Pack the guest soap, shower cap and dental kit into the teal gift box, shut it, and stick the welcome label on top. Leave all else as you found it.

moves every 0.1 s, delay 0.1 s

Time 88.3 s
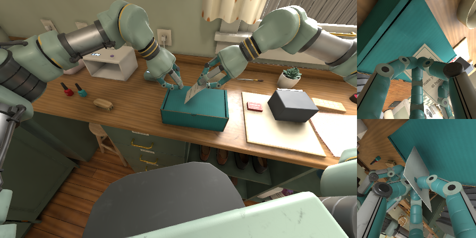C550 R524568351432572512520534408000t500493647i507505645m495502644e622541308 L504574355550586512532470590000t500509646i506498647m493498646e416536309

R511525496 L521512493
R510522497 L516516495
R508519497 L512517497500500500500t500496499
R506513498 L508517497
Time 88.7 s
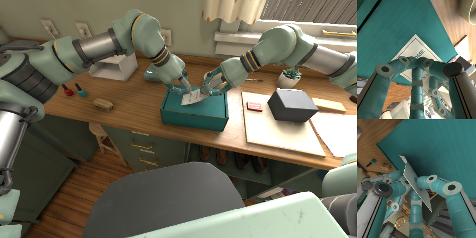C550 R527576351431572512520534408000t500493647i507505645m495502644e625545305 L511578354550586513531469590000t500509646i506498647m493498646e420538311

R503507498 L504515498
L501512498
L499510498
L499506498
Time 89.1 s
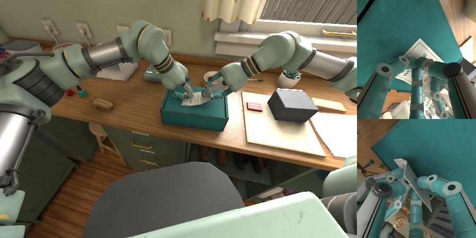C550 R528579350431572512520534408000t500493647i507505645m495502644e626546304 L513583353550586512531469590000t500509647i506498647m493497646e422541312

hold
Ri492495495
Li497502498
Lt500497498
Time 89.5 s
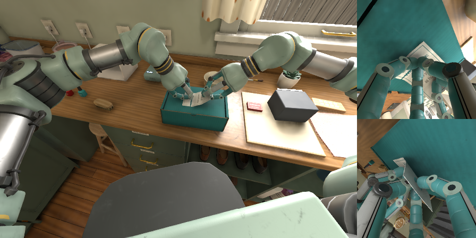C550 R528579350432572512520534408000t500493647i507505645m495502644e626546304 L513584353550586513531469590000t500509647i505498646m493498646e422542312

hold
Li497501499m504502498
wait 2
R499499500
Lt500497498
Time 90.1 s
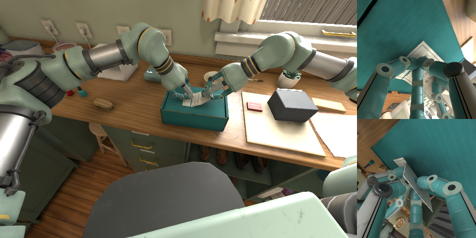C550 R529579350432572512520534408000t500493647i507505645m495502644e626546304 L513584353550586513531469590000t500510647i505499646m493498646e422542312

Lm503502498
Li498500499
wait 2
Rt500507495i494495495m506497496
Rt500499498i500499499m499501500 Li498500499
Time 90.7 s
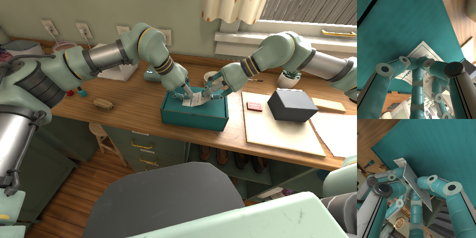C550 R528579351432572512520534408000t500493647i507505645m495503644e626546304 L513584354550586513531469590000t500510646i505499645m493498646e422542312

Rt500490500i507503501m491506502
Rt500488500i510504502m488507503 Lt500497499
Ri510504502m490506502
Ri508503501
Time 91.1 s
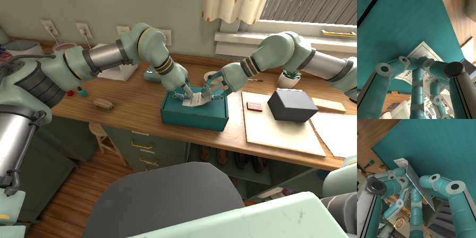C550 R528579351432572512520534408013t500485646i512508646m488507646e626546304 L513584354550586512531469590000t500510646i505498645m493498646e422542312

Ri506502501 Lt500498498
hold
Ri502499500
Lm503502498
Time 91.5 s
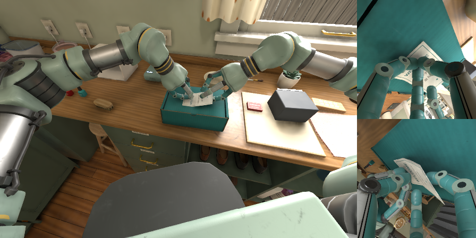C550 R528579351432572512520534408026t500480646i520512647m483510646e626546304 L513584353550586512531469590000t500510646i505499645m493498646e422542312

Ri500498500
hold
Ri499498499
Ri499497499
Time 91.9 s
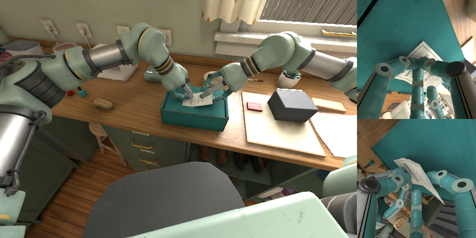C550 R528579351432572512520534408026t500480646i520512647m483510646e626546304 L513584353550586512531469590000t500510646i505499645m492498646e422542312

Ri499497499
R503498499i499497500
R507497498
R515497496i499498500
